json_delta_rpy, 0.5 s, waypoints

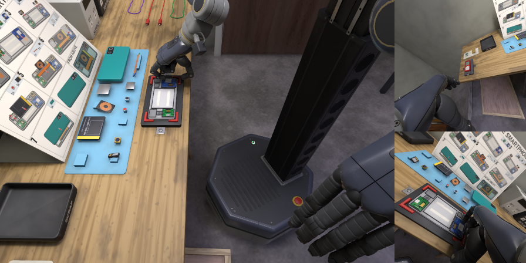R 336 -173 877, -5 2 -100, 89 -46 -6, 28, tips 16 17 107, 16 77 107, 6 44 71, -10 40 63, -22 39 57. L 334 358 1117, 0 0 -100, -100 0 0, 96, tips 15 12 123, 21 -106 124, 4 -106 125, -13 -107 122, -28 -104 102. Base. Camera 536 389 1420, -26 -53 -81, -89 45 -1

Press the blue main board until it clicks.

{"right": {"position": {"x": -15.9, "y": 6.8, "z": -14.0}, "rotation": {"roll": 1.8, "pitch": 3.3, "yaw": 0.1}, "thumb": {"thumb_x": 0.1, "thumb_y": -0.2, "thumb_z": -0.1}, "index": {"index_x": -0.4, "index_y": 0.1, "index_z": 0.0}, "middle": {"middle_x": 0.0, "middle_y": 0.0, "middle_z": 2.4}, "ring": {"ring_x": 0.0, "ring_y": 0.0, "ring_z": 2.6}, "little": {"little_x": 0.8, "little_y": 0.0, "little_z": 2.7}}, "left": {"rotation": {"roll": 0.0, "pitch": -0.1, "yaw": 0.0}}}
